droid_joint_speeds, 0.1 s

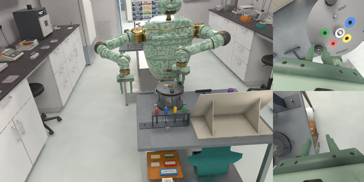R joints 80 69 -79 111 101 -93 71, 481 -349 146, 20 0 -98, 0 -100 0, 50. L joints 103 16 -103 102 119 -93 76, 433 20 160, 0 -1 -100, -60 -80 0, 27. Torso joints 311. Base. Camera 1685 -284 821, -87 0 -49, 4 100 -7

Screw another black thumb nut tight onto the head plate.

[0.00, 0.00, 0.00, 0.00, 0.00, 0.00, 0.01, 0.55, -0.26, 0.07, 0.30, 0.04, -0.09, -0.33, -1.99, 1.00, 0.000, 0.000, 0.000, 0.00]
